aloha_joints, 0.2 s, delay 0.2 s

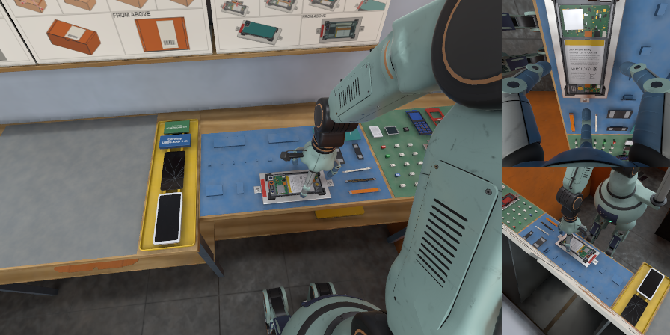R joints 1 18 124 1 29 28, 373 -8 880, 0 0 -100, 87 -50 -1, 110, tips 0 -65 147, 54 32 147, -53 31 147. Torso joints 254. Base. Camera 42 203 1488, 53 -6 -85, -10 -99 0
[0.024, 0.317, 2.162, 0.017, 0.513, 0.481, 0.78, 0.000, -0.065, 0.147, 0.054, 0.032, 0.147, -0.053, 0.031, 0.147, 0.254, 0.000, 0.000, 0.000]

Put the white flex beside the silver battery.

[0.093, 0.327, 2.141, 0.049, 0.524, 0.377, 0.56, 0.000, -0.053, 0.147, 0.038, 0.022, 0.146, -0.037, 0.021, 0.145, 0.254, 0.000, 0.000, 0.000]
